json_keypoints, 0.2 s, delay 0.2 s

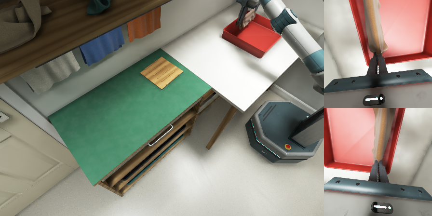R 758 -138 141, 0 0 -100, 100 0 0, 4. L 758 66 134, -1 0 -100, -100 0 1, 5. Base. Camera 293 1305 903, 37 -37 -85, -70 -71 0
{"right": {"points": [758.2, -138.4, 261.0, 746.0, -138.2, 141.1, 769.7, -138.3, 141.0]}, "left": {"points": [759.2, 65.2, 253.8, 745.8, 65.7, 133.9, 770.7, 65.6, 133.7]}, "base": [0.0, 0.0, 0.000]}

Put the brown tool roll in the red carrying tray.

{"right": {"points": [777.8, -142.7, 228.1, 767.8, -142.7, 108.1, 787.8, -142.7, 108.1]}, "left": {"points": [779.7, 58.2, 220.0, 769.3, 58.4, 100.1, 789.3, 58.3, 100.0]}, "base": [0.0, -0.1, 0.000]}
